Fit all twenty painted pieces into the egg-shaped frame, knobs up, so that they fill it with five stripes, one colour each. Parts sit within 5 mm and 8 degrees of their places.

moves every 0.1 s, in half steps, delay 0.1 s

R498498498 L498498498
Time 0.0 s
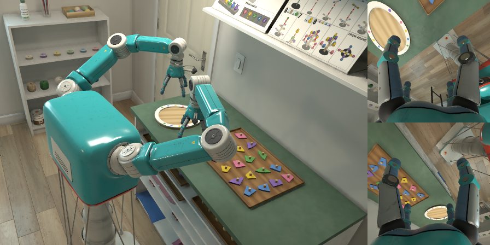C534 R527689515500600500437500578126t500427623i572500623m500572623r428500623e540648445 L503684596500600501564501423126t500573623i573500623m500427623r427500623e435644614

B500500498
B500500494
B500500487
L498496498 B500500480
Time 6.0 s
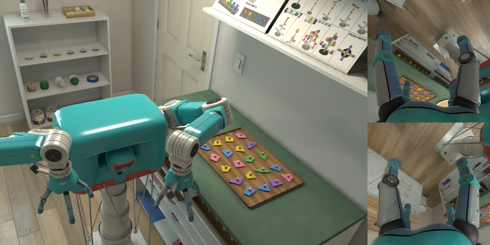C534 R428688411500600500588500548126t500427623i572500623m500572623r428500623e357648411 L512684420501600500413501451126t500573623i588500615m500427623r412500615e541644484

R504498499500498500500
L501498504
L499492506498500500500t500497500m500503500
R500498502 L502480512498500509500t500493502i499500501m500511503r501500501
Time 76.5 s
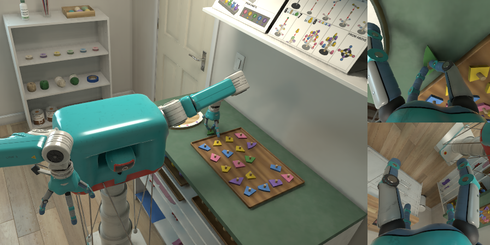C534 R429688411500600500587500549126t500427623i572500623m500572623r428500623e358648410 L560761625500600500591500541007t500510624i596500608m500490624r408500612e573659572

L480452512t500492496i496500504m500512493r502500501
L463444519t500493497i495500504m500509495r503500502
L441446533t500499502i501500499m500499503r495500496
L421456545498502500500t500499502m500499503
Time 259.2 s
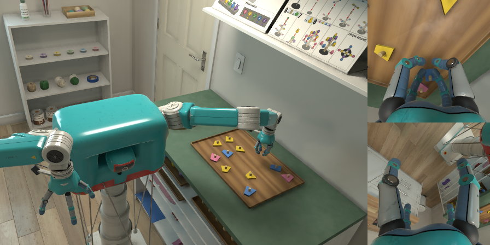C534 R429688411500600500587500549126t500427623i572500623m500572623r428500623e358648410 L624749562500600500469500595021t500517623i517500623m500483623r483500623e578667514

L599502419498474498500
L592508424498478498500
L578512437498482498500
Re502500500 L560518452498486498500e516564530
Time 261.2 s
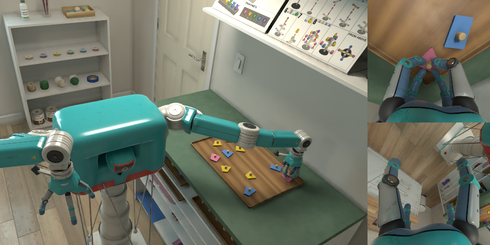C534 R429689411500600500587500549126t500427623i572500623m500572623r428500623e358648410 L652759539500600500448500585021t500517623i517500623m500483623r483500623e583693521

L500504502t500495500m500505500r504500500
Lt500495500i495500500m500505500r505500500
Lt500495500i495500500m500505500r505500500
Lt500497500i495500500m500504500r505500500
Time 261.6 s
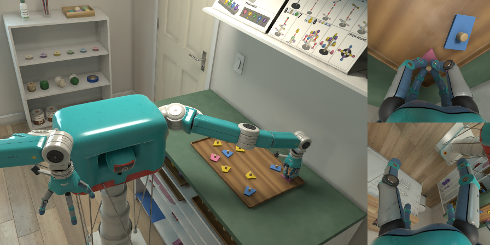C534 R429688411500600500587500549126t500427623i572500623m500572623r428500623e358648410 L652761539500600500448500585010t500511623i512500623m500488624r488500623e583694521

Lt500499499i498500499m500503499r502500499
L498498500t500494496i492500495m500510494r508500495
Lt500489494i485500491m500517490r515500491
L500494500t500486492i482500488m500519487r518500488
L500490500i483500489m500519488r518500489
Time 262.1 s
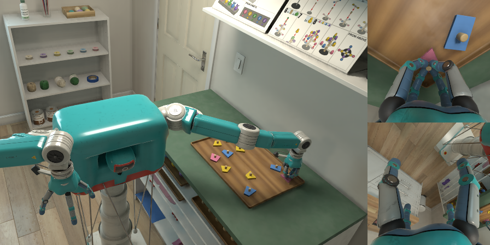C534 R429689411500600500587500549126t500427623i572500623m500572623r428500623e358648410 L652761539500600500448500585008t500510623i510500623m500489624r489500623e583694521

L498480502t500488493i484500490
L495468507
L484456515e496476478
L471450528500502502500
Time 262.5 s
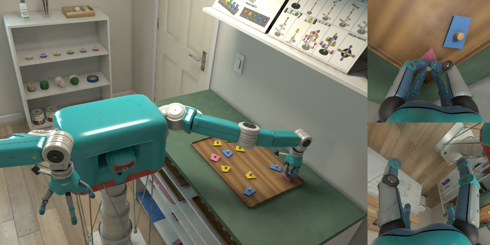C534 R429688411500600500587500549126t500427623i572500623m500572623r428500623e358648410 L652757540500600500448500585006t500509623i509500622m500490623r490500623e583692520

L451450544500504502500
L432456561500506500500
L416468576500506500500
L408484584500508500500
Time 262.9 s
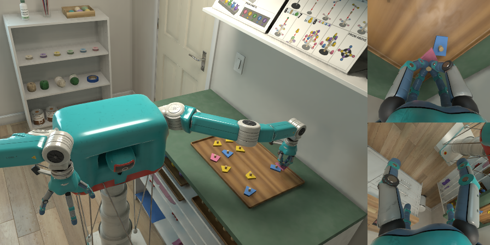C534 R429689411500600500587500549126t500427623i572500623m500572623r428500623e358648410 L642748548500600500450500587006t500509623i509500622m500490623r490500623e580683513

L404494589502508502500
L403498589502510502500
L403498589500510502500
L404496589500510502500
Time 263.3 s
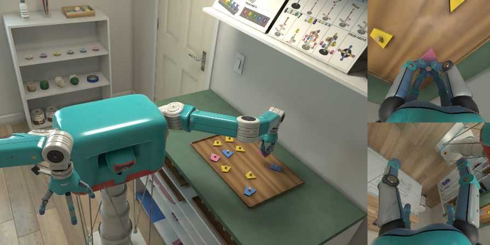C534 R429689411500600500587500549126t500427623i572500623m500572623r428500623e358648410 L622746567500600500455500589006t500509623i509500622m500490623r490500623e578677510

L404496589500512502500
L402498587500512502500
L402498587500512500500
L404498587502512500500
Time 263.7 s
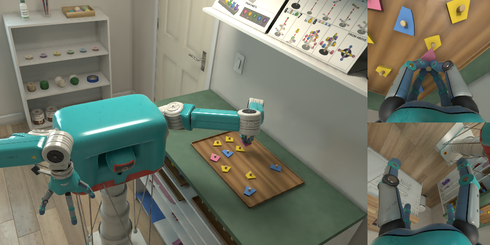C534 R429689411500600500587500549126t500427623i572500623m500572623r428500623e358648410 L601746585500600499463501593006t500509623i509500622m500490623r490500623e581673519

L404498589502512502500
L404496589500512502500
L404496587500512502500
L402498587500512500500
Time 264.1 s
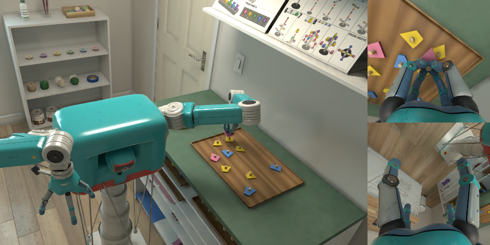C534 R429689411500600500587500549126t500427623i572500623m500572623r428500623e358648410 L580746604500600500471500596006t500509623i509500622m500490623r490500623e583671535

L402498587500510500500
L402498587500510502500
L404498587500510502500
L406498586500510500500
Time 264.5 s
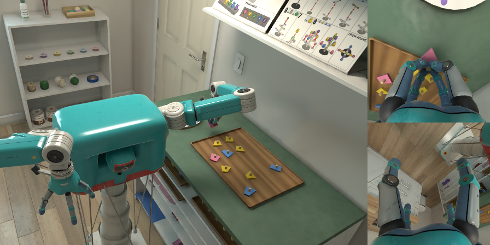C534 R429688411500600500587500549126t500427623i572500623m500572623r428500623e358648410 L559746622500600499479501598006t500509623i509500622m500490623r490500623e581670557

L413500581502508500500
L423502569502506500500
L441504554500504500500
L457504541i485500491m499518489
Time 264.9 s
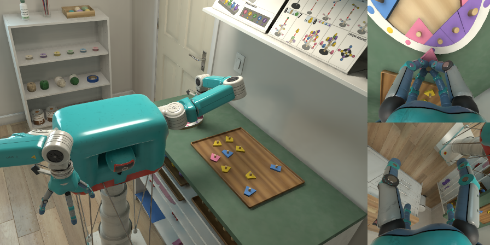C534 R429688411500600500587500549126t500427623i572500623m500572623r428500623e358648410 L540747639500600500485500599006t500509623i509500622m500490623r490500623e572668579

L473504527500502502500m499519489
L484504515m499519489
L493504505m499519489
L496502503m499519488
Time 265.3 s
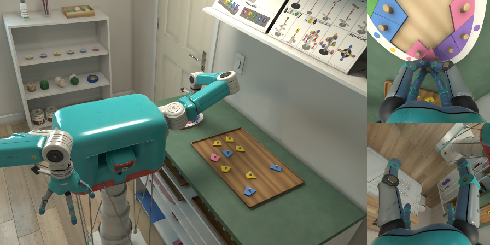C534 R429688411500600500587500549126t500427623i572500623m500572623r428500623e358648410 L533748645500600499486501599006t500509623i509500622m500490623r490500623e566667587

Lm499519488
Lm499519488
Lm499519489
Lm498519489
Lm498519489
Lm498519488 B496500500
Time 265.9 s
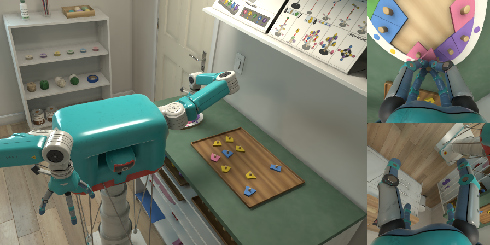C534 R429688411500600500587500549126t500427623i572500623m500572623r428500623e358648410 L532748646499600500486500599006t500509623i509500622m500490623r490500623e566667588

Lm498519488 B483500500
Lm498519488 B469500500
L494502509500500498500m498519489 B461500501
Lm498519489 B462500501
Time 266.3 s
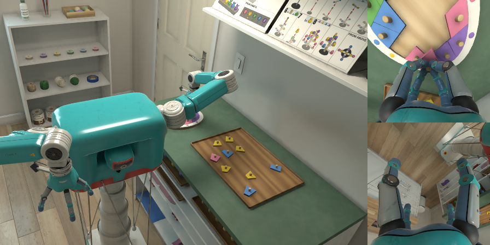C534 R426689416500600501587500549126t500427623i572500623m500572623r428500623e355648417 L530748651499600500486500599006t500509623i509500622m500490623r490500623e563667593

Lm498519489 B472500501
Lm498519488
Lm498519488
Lm498519488
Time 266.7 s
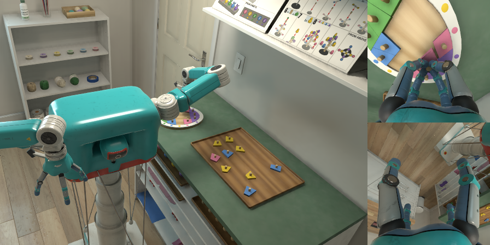C534 R420688428500600500587500549126t500427623i572500623m500572623r428500623e349648427 L523749662500600500486500599006t500509623i509500622m500490623r490500623e557667603

Lm498519489
Li485500492m498519489
Lm498519489
Lm498519488
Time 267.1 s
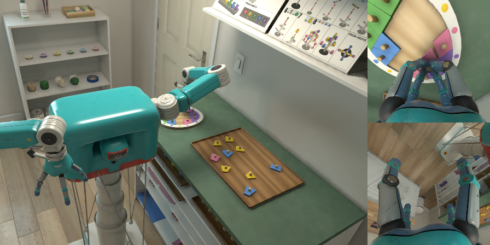C534 R420688428500600500587500549126t500427623i572500623m500572623r428500623e349648427 L523749662500600500486500599006t500509623i509500622m500490623r490500623e557667604

Li485500491m498519488
Lt499488493m498519488
Lm498519488
L500500500m498519488
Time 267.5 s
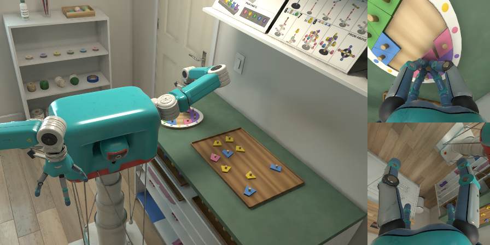C534 R420688427500600500587500549126t500427623i572500623m500572623r428500623e349648427 L523749662500600500486500599006t500509623i509500623m500490623r490500623e557667604

L500510500m498519488
L500520500m498519488
L500518500m498519488
L498510502m498519488
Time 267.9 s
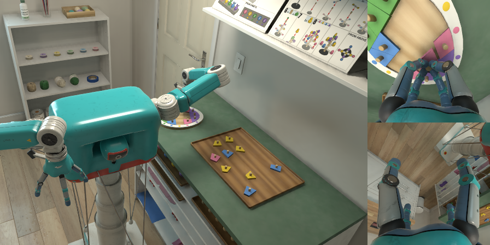C534 R420688427500600500587500549126t500427623i572500623m500572623r428500623e349648427 L524751662500600500486500599006t500509623i509500623m500490623r490500623e556668604

L500504500m498519488
L500502500m498519488
Lm498519488
Lm498519488
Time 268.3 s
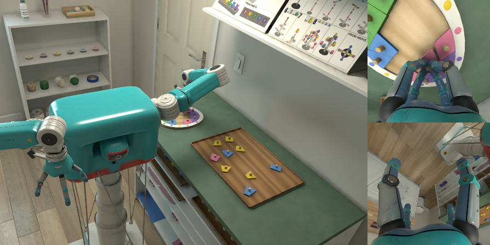C534 R420688427500600500587500549126t500427623i572500623m500572623r428500623e349648427 L524753662500600500486500599006t500509623i509500623m500490623r490500623e556668605

Lm498519488
Lm498519488
Lm497519488
L498506502m497519488
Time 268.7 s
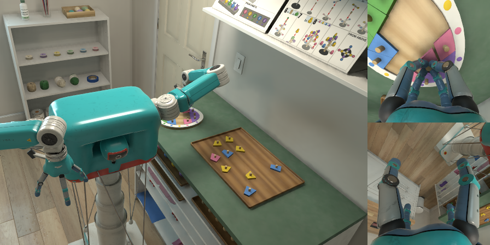C534 R420688427500600500587500549126t500427623i572500623m500572623r428500623e349648427 L523753662500600500486500599006t500509623i509500623m500490623r490500623e556668605

L496514503m497519488
L496518503500498500500m497519488
L498516502m497519488
L500514500m497519488
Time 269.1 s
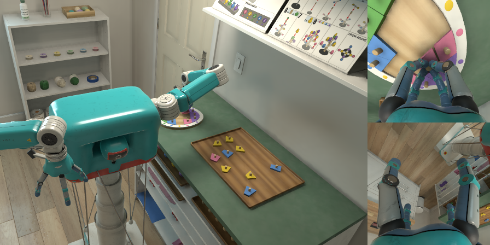C534 R420688427500600500587500549126t500427623i572500623m500572623r428500623e349648427 L523756662500600500486500599006t500509623i509500623m500490623r490500623e555668606

L500512500m497519488
L503510504m497519488
L505506505m497519488
Lm497519488
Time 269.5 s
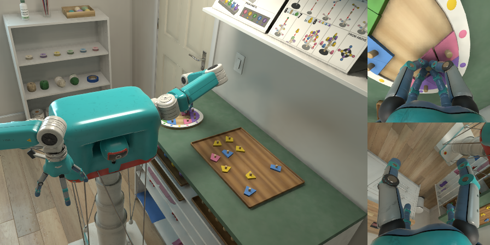C534 R420688427500600500587500549126t500427623i572500623m500572623r428500623e349648427 L523759663500600500485500599006t500509623i509500623m500490623r490500623e554669608

L502500502t499488492m497519488
Lt499488492m497519488
L500502502m497519488
Lt499488493m497519488
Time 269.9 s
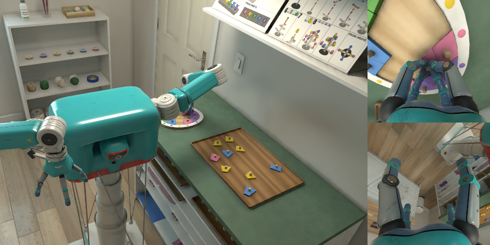C534 R420688427500600500587500549126t500427623i572500623m500572623r428500623e349648427 L524759663500600500485500599006t500509622i509500623m500490623r490500623e553669608

Lt499488493m497519488
L500498500t499488493m497519488
Lt499488493m497519488
Lt499491495i489500494m498514492r513500493
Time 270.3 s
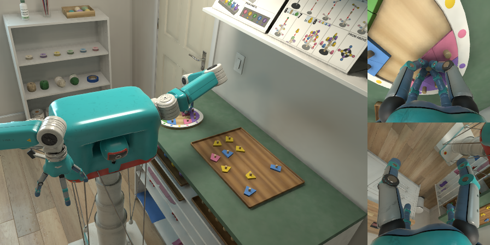C534 R420688427500600500587500549126t500427623i572500623m500572623r428500623e349648427 L524760663500600500485500599006t500509622i509500623m500490623r490500623e553669608

Lt500497499i497500499m499504498r504500498
Lt500501500i501500500m500499500r499500500
Lt500502500i502500500m500498500r498500500
Lt500503500i503500500m500497500r497500500
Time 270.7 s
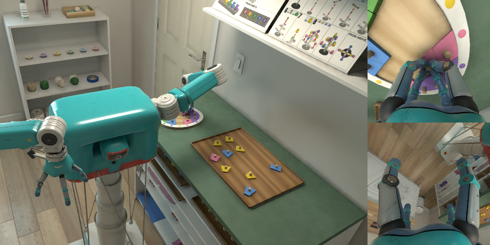C534 R420688427500600500587500549126t500427623i572500623m500572623r428500623e349648427 L524760663500600500485500599009t500510623i511500623m500488624r489500623e553669608

Lt500503499
hold
Lt500501500i502500500m500498500
L500494500t500503501i504500500m500497500r497500500
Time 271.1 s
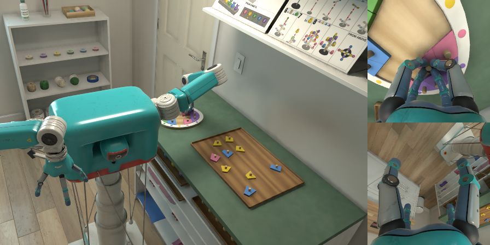C534 R420688427500600500587500549126t500427623i572500623m500572623r428500623e349648427 L524760663500600500485500599014t500514622i513500623m500486624r486500623e553669608

L503482495
L510468486500498500500
L521458470500492500500t500502500
L531458449500486500500t500501500
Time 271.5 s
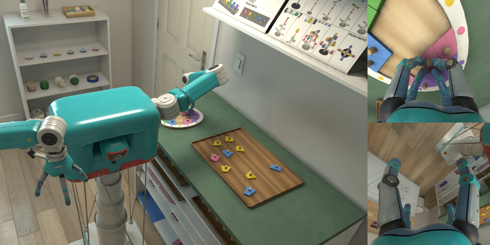C534 R420688427500600500587500549126t500427623i572500623m500572623r428500623e349648427 L525757662500600500485500599019t500516623i516500623m500483623r484500623e555668606

L546466429500476500500
L557474412500468500500
L565486401500462500500
L568496394500456498500
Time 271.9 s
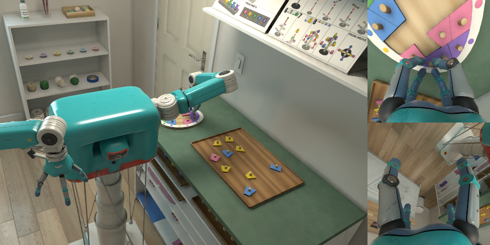C534 R420688427500600500587500549126t500427623i572500623m500572623r428500623e349648427 L534749647500600501469499595021t500517623i517500623m500483624r483500623e566668588

L570498392498452498500e532508374
L570498392498448498500
L570500394500448500500
L570500394500448500500
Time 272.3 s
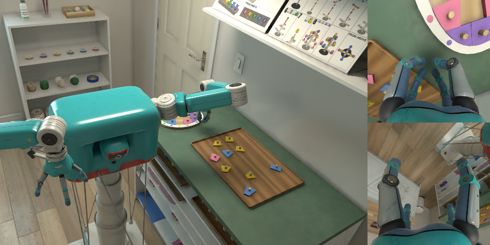C534 R420688427500600500587500549126t500427623i572500623m500572623r428500623e349648427 L550749624500600500438500578021t500517623i517500623m500483624r483500623e574669561

L568498394498450498500
L570498394498450498500
L570502396500452498500
L567506398500458498500
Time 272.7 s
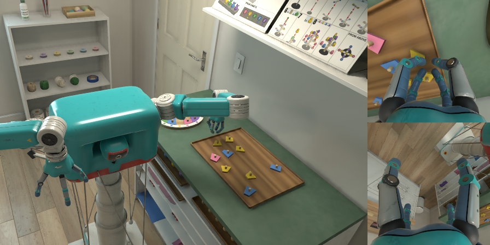C534 R420688427500600500587500549126t500427623i572500623m500572623r428500623e349648427 L565749601500600500413500550021t500517623i517500623m500483624r483500623e570668534

L559512410498466498500
L548520428498476500500
L534524451500486500500
L521524470500492500500
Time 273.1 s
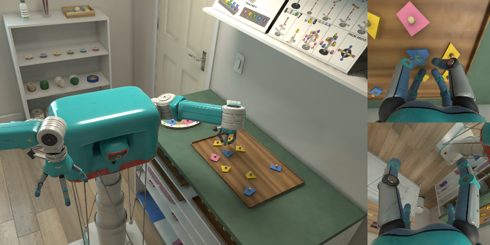C534 R420689427500600500587500549126t500427623i572500623m500572623r428500623e349648427 L577751583500600500404500528021t500517623i517500623m500483624r483500623e563670517

L510518486
L503512495
hold
L500500500
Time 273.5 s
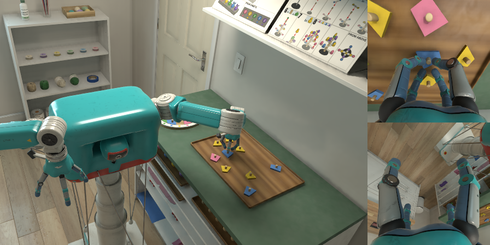C534 R420688427500600500587500549126t500427623i572500623m500572623r428500623e349648427 L581756577499600500403499523021t500517623i517500623m500483624r483500623e562672514

hold
hold
L498500502
L498504502
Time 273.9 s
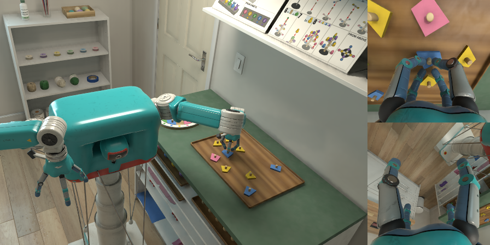C534 R420689427500600500587500549126t500427623i572500623m500572623r428500623e349648427 L581757577500600500403500523021t500517623i517500623m500483624r483500623e562672514

L496510503
L498516502
L498518502t500496500i495500500m500505500r504500500
L500514500t500495500m500506500r505500500
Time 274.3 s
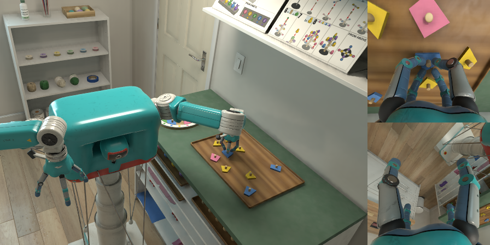C534 R420689427500600500587500549126t500427623i572500623m500572623r428500623e349648427 L581758577500600500403499523021t500517623i517500623m500483624r483500623e562674514

L500506500t500495500i495500500
Lt500495500i494500500m500506500r505500500
Lt500495500i494500500m500506500r505500500
L498498502t500498500i494500500m500503499r505500500
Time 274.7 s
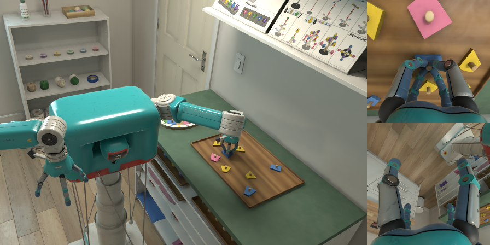C534 R420689427500600500587500549126t500427623i572500623m500572623r428500623e349648427 L581761577500600500403500523011t500512623i512500624m500488624r488500623e563675515

Lt500497498i495500497m500506497r504500498
Lt500492495i488500492m500513492r511500493
Lt500487493i482500488m500519488r517500489
Lt500487492i482500488m500520487r518500488
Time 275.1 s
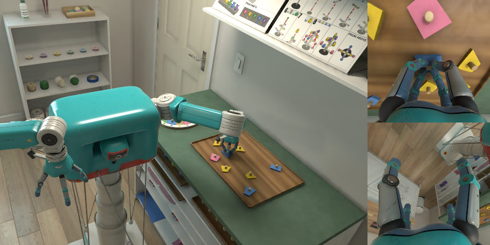C534 R420689427500600500587500549126t500427623i572500623m500572623r428500623e349648427 L581761577500600500403500523008t500511623i510500624m500490624r489500624e563675515

L500492500m500519488
L500486502t500488493
L497476505r517500490
L491464508
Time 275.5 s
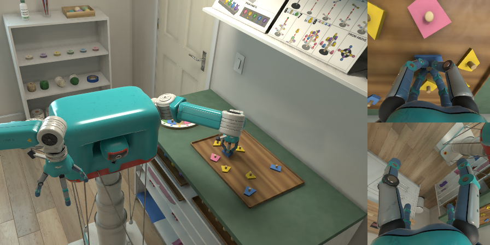C534 R420688427500600500587500549126t500427623i572500623m500572623r428500623e349648427 L581760577500600500403500523006t500510623i509500623m500490623r490500623e563674515

L481454520500496498500
L470448538500494498500
L454452559500490500500
L439462576500486502500
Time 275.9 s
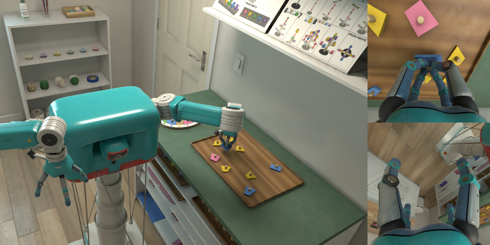C534 R420689427500600500587500549126t500427623i572500623m500572623r428500623e349648427 L577751581501600500402501521006t500510623i509500623m500490623r490500623e562669516

L426476587500480500500
L422488596500476500500
L420496598500476500500
L420498598500474500500
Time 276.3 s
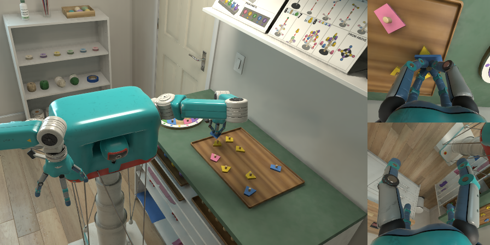C534 R420689427500600500587500549126t500427623i572500623m500572623r428500623e349648427 L562746599500600500400500507006t500510623i509500623m500490623r490500623e569668532

L418498598500472502500
L418498596500472502500
L420498598500472500500
L420498598500472500500
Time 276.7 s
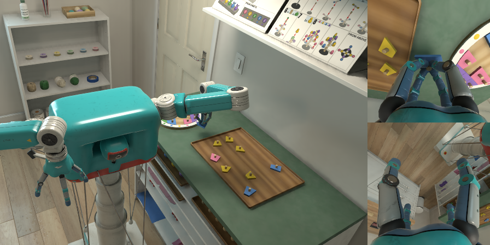C534 R420689427500600500587500549126t500427623i572500623m500572623r428500623e349648427 L547746617500600500401500490006t500510623i509500623m500490623r490500623e574669558

L418496598502472500500
L420496596502472500500
L420498596500472500500
L420500598500474500500
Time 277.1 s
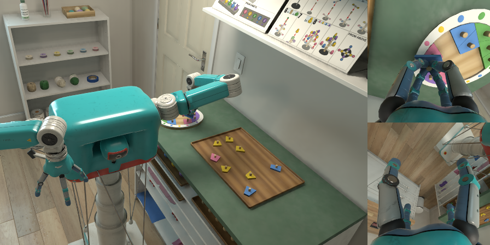C534 R420688427500600500587500549126t500427623i572500623m500572623r428500623e349648427 L527746641501600500406500467006t500510623i509500623m500490623r490500623e567668586

L422502596502476500500
L424506593502480502500
L434516581500484502500
L447526565500488500500
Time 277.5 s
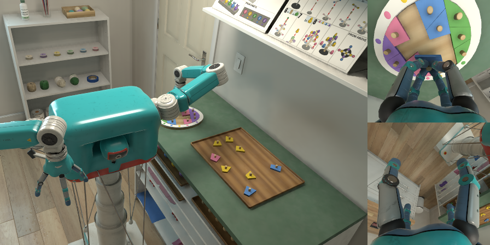C534 R420688427500600500587500549126t500427623i572500623m500572623r428500623e349648427 L510747661500600500413500450006t500510623i509500623m500490623r490500623e552667609

L463530543502492500500
L478528526502496500500
L490520514
L497514507
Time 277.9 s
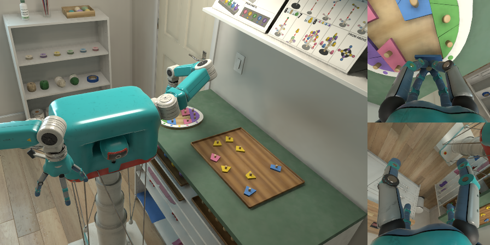C534 R420688427500600500587500549126t500427623i572500623m500572623r428500623e349648427 L502753671500600500417500445006t500510623i509500623m500490623r490500623e541669619

L498506502
hold
L500498500
hold
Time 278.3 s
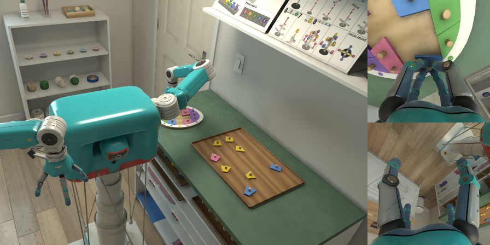C534 R420688427500600500587500549126t500427623i572500623m500572623r428500623e349648427 L501756673500600500417500445006t500510623i509500623m500490623r490500623e540670620

hold
hold
L502504500
L502510498
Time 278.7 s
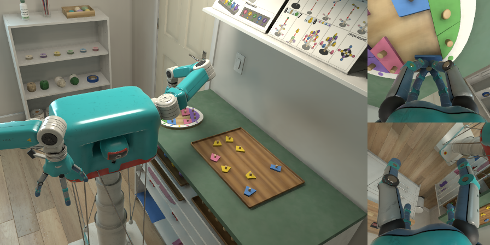C534 R420688427500600500587500549126t500427623i572500623m500572623r428500623e349648427 L501756673500600500417500445006t500510623i509500623m500490623r490500623e540670620

L500512498
L500512500
L498510502
L494506503
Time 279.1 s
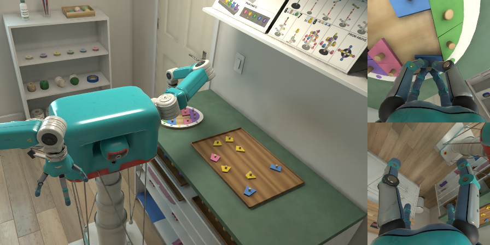C534 R420688427500600500587500549126t500427623i572500623m500572623r428500623e349648427 L501758672500600500417500445006t500510623i509500623m500490623r490500623e539671621

L494502503
L496500503
L498500500
L498502500
